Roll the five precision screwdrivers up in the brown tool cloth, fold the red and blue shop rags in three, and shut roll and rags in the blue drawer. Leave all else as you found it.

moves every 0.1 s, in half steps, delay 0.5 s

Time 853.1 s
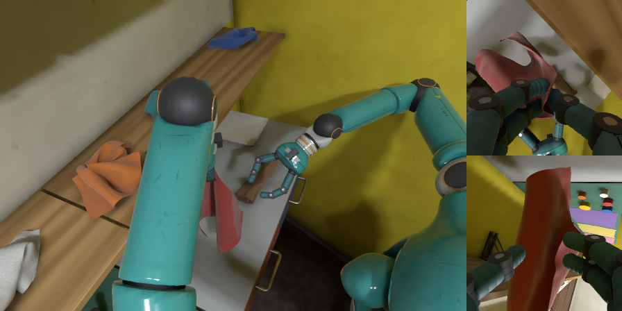C545 R504646364421545458559533426036t500473645i512526646m488525646e620619416 L474604344492592538482461590000t500508645i512497646m488497648e477582254

R497496481482506501500 L492498511500528500500
R497496479482506501500 L492498511500528502500
R497496479484506499500 L493500509500528502500
R497496479484504499500 L494500511500528500500
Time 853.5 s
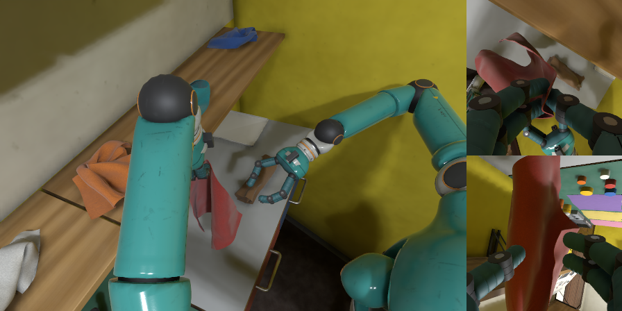C545 R503645360419539456555523420036t500473645i512526646m488525646e619620416 L473604346501592539501461592000t500508645i512497646m488497648e477584257

R497494481482504501500 L492500511500528500500
R498496486486504500500 L494500509500522500500
R499498492490504500500 L497498506500516500500
R499498496
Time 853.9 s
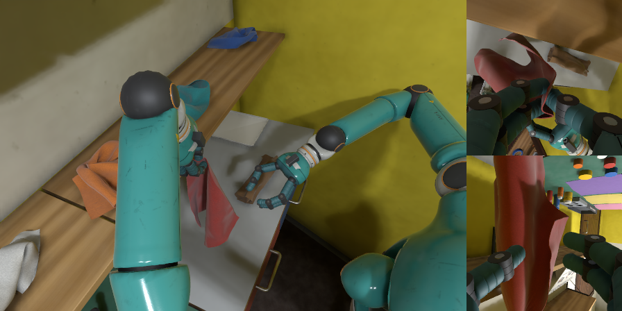C545 R502644356417533455551512415036t500473645i512526646m488526646e618624416 L471604348509592538521461590000t500508645i512497646m488497648e478585262

hold
hold
hold
hold
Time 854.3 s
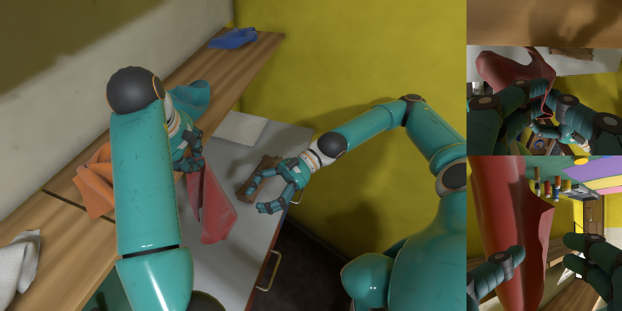C545 R502643352416528454548501412036t500473645i512526646m488526646e616631415 L470604350516592535538461584000t500508645i512497646m488497648e481585267

hold
hold
hold
hold
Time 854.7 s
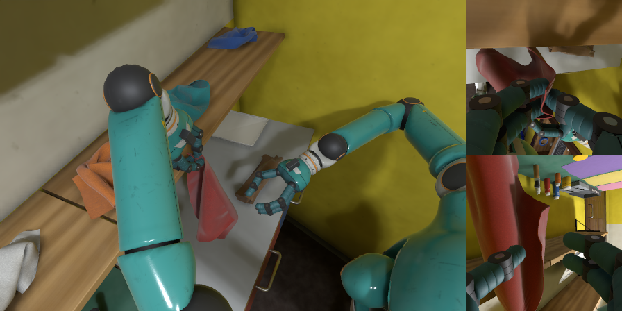C545 R502643351415526454547500412036t500473645i512526646m488526646e616633415 L470603351517592535541461583000t500508645i512497646m488497648e481585268

hold
hold
hold
hold
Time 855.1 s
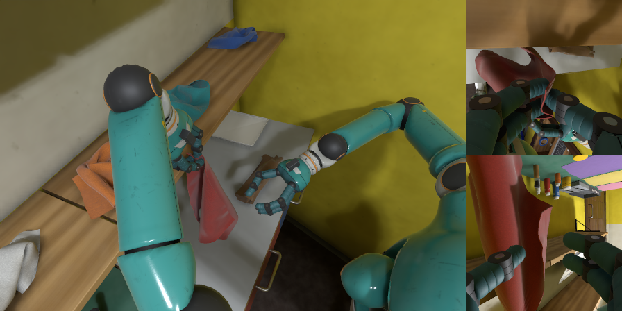C545 R502643351415526454547500412036t500473645i512526646m488526646e616633415 L470604351517592535540461583000t500508645i512497646m488497648e481585268

hold
hold
hold
hold
